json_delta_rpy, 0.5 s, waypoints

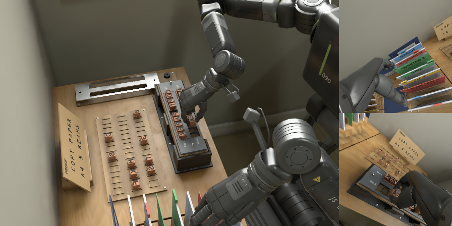R 416 -187 99, 0 0 -100, 99 -14 0, 6, tips 15 31 124, 15 61 125, 7 45 63, -10 43 56, -22 42 51. L 551 229 324, -1 0 -100, -100 0 1, 96, tips 15 12 123, 21 -106 124, 4 -106 125, -13 -107 122, -28 -104 102. Base. Camera 777 508 1015, -25 -61 -75, -93 37 1

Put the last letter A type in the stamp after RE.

{"right": {"position": {"x": -1.0, "y": 0.3, "z": -9.0}, "rotation": {"roll": 0.0, "pitch": 0.0, "yaw": -0.2}, "grip": 0.00, "thumb": {"thumb_x": 1.5, "thumb_y": 13.0, "thumb_z": -4.0}, "index": {"index_x": 2.1, "index_y": -13.4, "index_z": -4.3}, "middle": {"middle_x": 0.0, "middle_y": 0.0, "middle_z": -0.1}, "ring": {"ring_x": -0.2, "ring_y": 0.3, "ring_z": -0.3}, "little": {"little_x": 0.4, "little_y": 0.0, "little_z": 0.1}}, "left": {"position": {"x": 0.2, "y": 0.0, "z": -0.1}}}
